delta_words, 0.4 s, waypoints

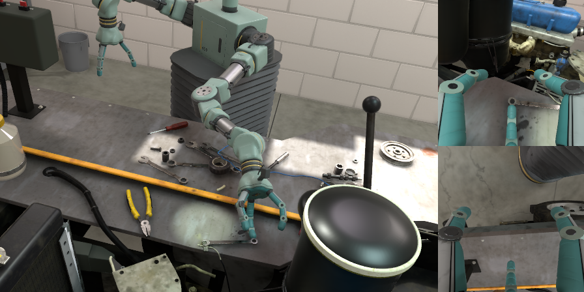R -349 677 1375, 0 100 0, 65 0 -76, 142, tips 0 -82 147, 71 41 147, -71 41 147. L 169 756 673, 12 42 -90, -77 -54 -35, 88, tips 0 53 146, 45 -26 147, -45 -24 146. Camera 796, 5 60 80, 100 -9 0

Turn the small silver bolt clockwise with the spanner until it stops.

R left 1 up 1 away 4 tipaway 0 L left 2 up 7 near 6 tipnear 4 ccw 1 close 19t500500500i501500500m526523495
